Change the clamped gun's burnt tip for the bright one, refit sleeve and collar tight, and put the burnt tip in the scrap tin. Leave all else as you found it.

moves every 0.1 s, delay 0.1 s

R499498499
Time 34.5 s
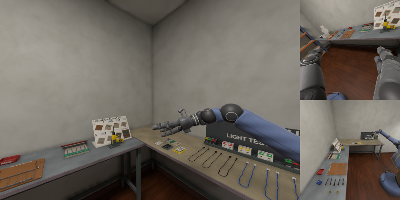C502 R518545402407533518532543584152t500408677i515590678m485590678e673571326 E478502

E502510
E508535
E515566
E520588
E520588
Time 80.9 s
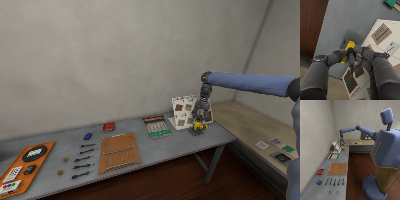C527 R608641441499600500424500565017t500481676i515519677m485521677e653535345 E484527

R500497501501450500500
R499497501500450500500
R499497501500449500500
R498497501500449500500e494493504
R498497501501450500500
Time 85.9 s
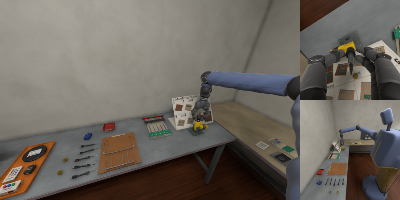C527 R608641442499600499409500541033t500472677i515527678m485527678e653537345 E484527

R498498498500551500500
R497497498500550500500
R498499498500550500500e499506502
R498499498500550500500
R497498499500551500500
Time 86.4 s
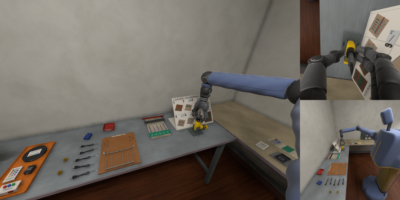C527 R608641441499600500477500597033t500472677i515527678m485527678e654539345 E484527

R498498499500550500500e498505503
R498498499500551500500
R498498499500542499500
R498499499500524499500
R499498499
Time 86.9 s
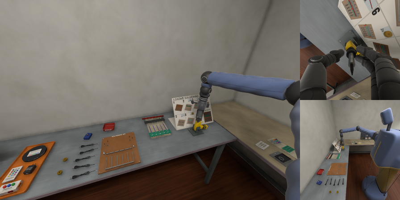C527 R607641442500600500556500583033t500472677i515527678m485527678e654541345 E484527

hold
hold
hold
R499498499t500503500i500499500m500498500e497496502
R499498499500499500500t500505500i500496500m500495500e497495502
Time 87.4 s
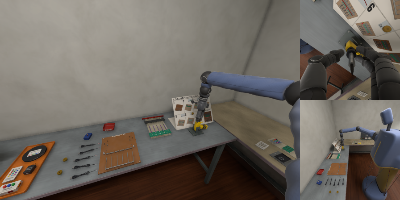C527 R607641442500600500558500581032t500472677i515527678m485527678e654540345 E484527

R499497499500498500500t500505500e498496501
R499498498500497500500t500505500i500496500m500495500e499501501
R499498498500496500500t500505500i500496500m500495500e499501501
R499498499500494500500t500505500i500496501m500501500
R499498499500489500500t500499500i500500501m500501500
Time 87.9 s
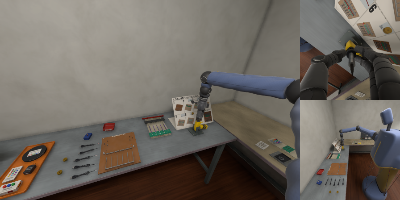C527 R607641442500600500553500585020t500479677i515521678m485522678e654539345 E484527

R499498499500482500500t500505498i500498499m500495499
R500498498500469500500t500510496i500495497m500490497
R501498498500457500500t500514494i500492496m500488496
R501498498500451500500t500513495e499496500
R501497499500449501500i500493498
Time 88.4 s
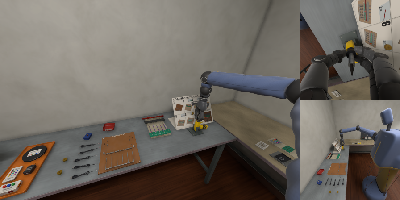C527 R608641441500600500496500600017t500480676i515520677m485521678e654538345 E484527

R500497499500449500500e497495502
R500497500500450500500
R500497500500450500500e496493502
R500498500500450500500
R500497500500449500500
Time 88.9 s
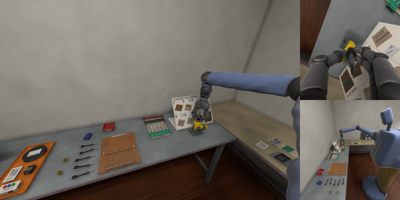C527 R608641442500600500418500558017t500480676i515519677m485521678e653534345 E484527

R500497500500449500500e495496504
R500497501500450500500
R499497501500450500500e495494503
R499497501500450500500
R498497500500449500500e494494504
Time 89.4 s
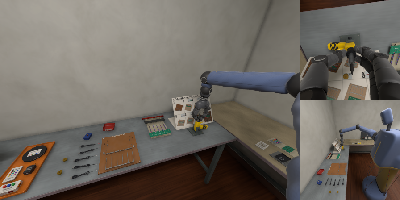C527 R609641442500600499404500471017t500480676i515520677m485521678e651531346 E484527

R498498500500449500500
R498497500500449500500e494492503
R498497500500450501500
R497497499500450501500e494492503
R497497499500450500500
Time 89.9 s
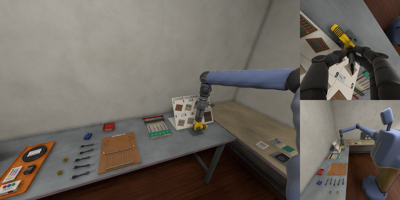C527 R608641443500600499465499406017t500480676i515520677m485521678e649527346 E484527

R497497499501450500500
R497497498501449500500e495494503
R498497498500448500500
R497497498500447500500e492490504
R498498498500447500500
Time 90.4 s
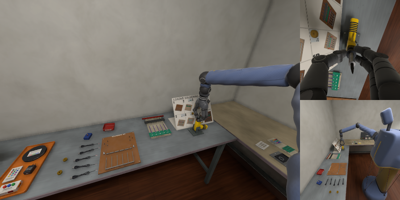C527 R607640443501600500553499415017t500481676i515520677m485521678e647522347 E484527

R498497497500447500500
R499498497500447500500e494490501
R499497497500448500500
R499496497500448500500
R499496497500449500500
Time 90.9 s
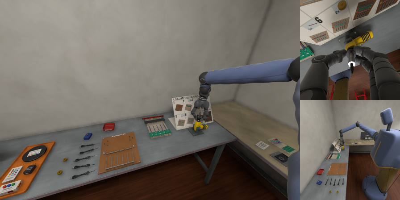C527 R607640442501600500600499495017t500481676i515520677m485521678e645515346 E484527

R499497497500459500500
R499498498500478500500
hold
Rt500510497m500491498
R500498499500500500500t500508497i500495498m500493498
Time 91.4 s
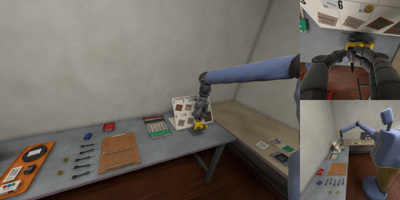C527 R607640442501600501595499532017t500481676i515520677m485521678e644513346 E484527

hold
Rm500492497
R499498498
Rt500504498i500497499m500496498e501508503
R499499498t500501500i500499500m500499500
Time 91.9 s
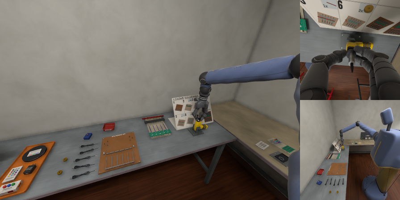C527 R607640442501600500595499532018t500480676i515520677m485521678e645514346 E484527

R500500499t500499500i500501500m500501500e502511503
R499500499t500498500i500503500m500503500e502512503
Rt500497500i500504500m500504500e502511503
Rt500493500i500507500m500506500
R499498499i500505500m500504500
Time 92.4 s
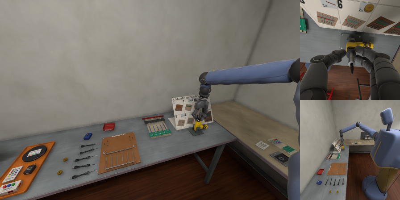C527 R607640442500600500595499532028t500475677i515525678m485526678e646518346 E484527

Ri500502501m500502500
hold
R499497498501500500500t500501500i500501500m500499500
R499495498503500499500t500505499i500498499m500496499e506507497
R499491498507499498500t500503500i500497500m500497500e514511491
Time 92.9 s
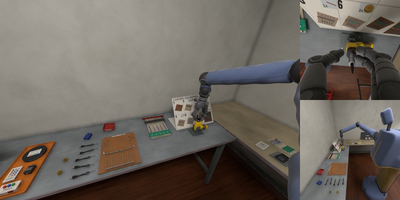C527 R607640442501600502595498532032t500473677i515527678m485527678e648518345 E484527

R499488497511498496500t500503499i500497499m500497499e521514485
R498487497514498495500t500500501i500499500m500499500e525517481
R497488497516498494500i500499500e525521481
R496489498517498494500t500499500e524525482
R496489498517498494500e522522482
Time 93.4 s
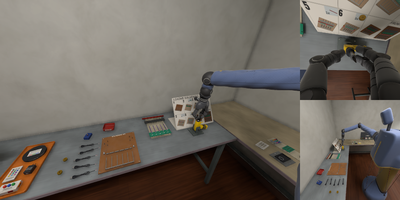C527 R606634442510596527593482533028t500475677i515525678m485524678e660527335 E484527

R497490498517498494500e519519483
R497491498516498494500e517521485
R497492498514498495500e514518487
R498493498510499497500e510512490
R498495498506499498500e506508494
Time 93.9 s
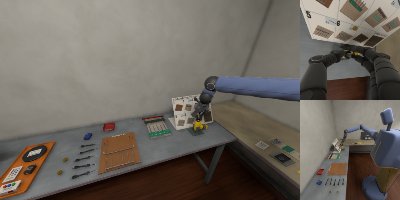C527 R605630443517585550589465528028t500474676i515524678m485524678e668535328 E484527

hold
hold
hold
R501498499t500504500i500496500m500496500
R502498499
Rt500504500i500496500m500496500
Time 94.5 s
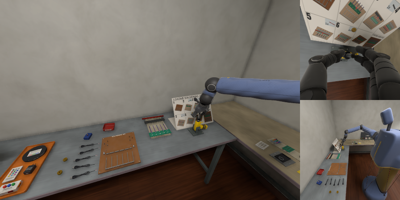C527 R606630443518584552589464528024t500476676i515522678m485523678e669536327 E484527

Rt500504500i500496500m500496500
Rt500504500i500496500m500496500
Rt500504500i500496500m500496500
Rt500504500i500496500m500496500
Rt500504500i500496500m500496500
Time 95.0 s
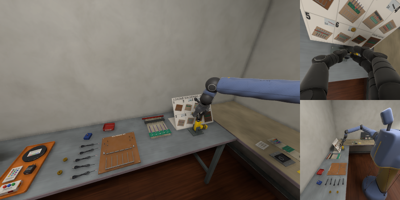C527 R606630443518584552589464528012t500482676i515517678m485517678e669536327 E484527

Rt500504500i500496500m500501500
R499498499t500504500i500496500m500501500
Rt500499500i500496500
Ri500496500
Ri500496500
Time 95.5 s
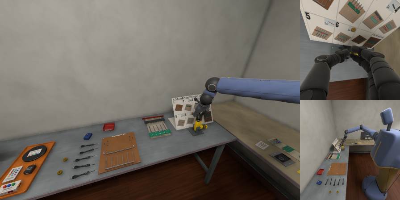C527 R606630443518584552589464528007t500485677i515511678m485518678e668536327 E484527

Rt500504499i500499499m500497499
Rt500511496i500495497m500492497
Rt500516493i500491495m500487495
Rt500515493i500491496m500486495
R500495499
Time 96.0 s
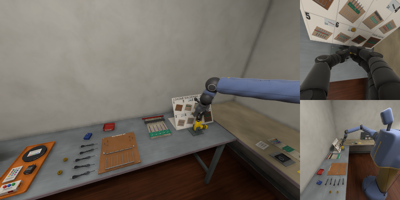C527 R606630443518584552589464528000t500489675i515503674m485517678e668536327 E484527

R500493499m500485494
R500493499
R499494498
hold
R499496499
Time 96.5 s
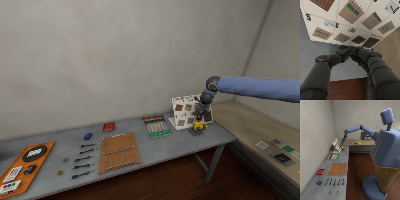C527 R606628443518584552589464528000t500489675i515502674m485516678e669535327 E484527

hold
R500496499
hold
hold
R499497499
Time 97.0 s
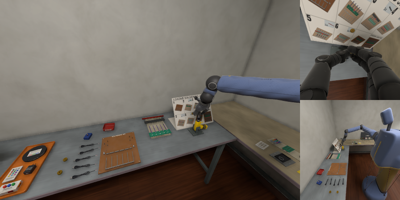C527 R606627443518584552589464528000t500489675i515502674m485516678e669535327 E484527

hold
hold
hold
R500494498t500511495i500498499m500488495
R500489498t500509496i500499500m500489496
R499481499t500508497
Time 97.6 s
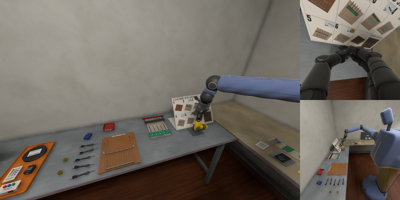C527 R606626443518584552589464528000t500489675i515502674m485516678e669535326 E484527

R499475499i500499500
R499468499t500507497i500499500m500490496
R499464498t500507497i500501500e499489498
R497462497
R493463495
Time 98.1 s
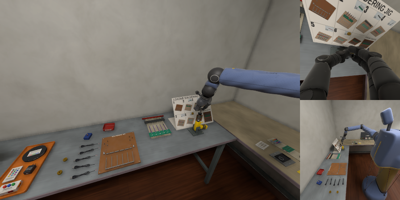C527 R606612443517584552589464528000t500489675i515503675m485516678e669530325 E484527

R483475489500499500500t500506498
R473489484500497499500
R470511481500497499500e495498506
R472527482500496500500e496504506
R478542485500496500500e500513505
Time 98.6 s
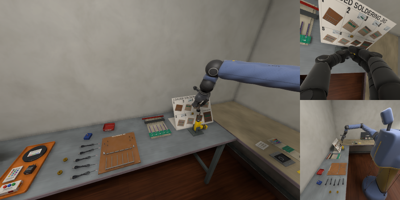C527 R595608437516583553588463531000t500488676i515504675m485516678e666527328 E484527

R484550489500496501500e502518504
R488554490499496501500e502520504
R488554490500495501500e501520504
R487554490500495501500
R487554490500496501500t500507497i500499500m500491497
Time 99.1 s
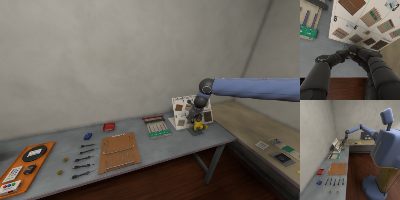C527 R587635432512584553585464538000t500488676i515504675m485516678e665535331 E484527

R489551491500496501500
R491546493500496500500
R494539494
R496529496e501520502
R498519498501499501500
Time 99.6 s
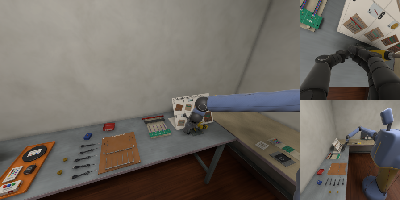C527 R583659429509584554583464542000t500488676i515503675m485516678e663544336 E484527

R499512498
R499505499
R499502499
R499500499
hold
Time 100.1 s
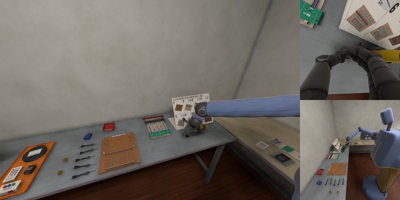C527 R583665429508584554583464543000t500488676i515503675m485516678e664547336 E484527

hold
hold
Rt500504499m500495499
Rt500501500m500499500
Rt500498500i500502500m500501500
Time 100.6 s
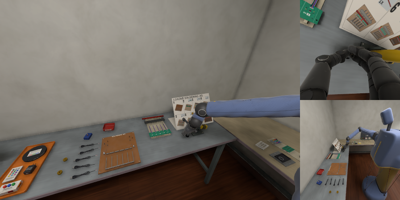C527 R583665429508584554583464543000t500488676i515503675m485517678e664547336 E484527

Rt500497499i500503500m500502499
Rt500496499i500505500m500504499
Rt500491500i500513501m500508500
Rt500491501i500514502
Ri500512502m500503500
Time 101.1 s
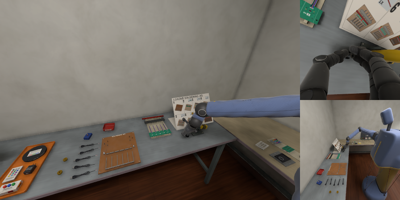C527 R583665429508584554583464543015t500481676i515512676m485523678e664547336 E484527

Ri500507502m500498500
hold
hold
Ri500501500
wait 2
R499493497t500501500i500499500m500499500
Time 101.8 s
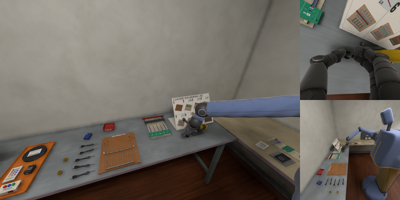C527 R583665429508584554583464543024t500476677i515522678m485523678e664547336 E484527

R499486494t500504499i500497499m500497499
R499475490t500501500i500499500m500499500
R501466488501501499500t500504499i500497499m500497499
R506459493503502498500t500501501i500498501m500498501
R511454499505503497500t500502500i500499500m500498500e510491485
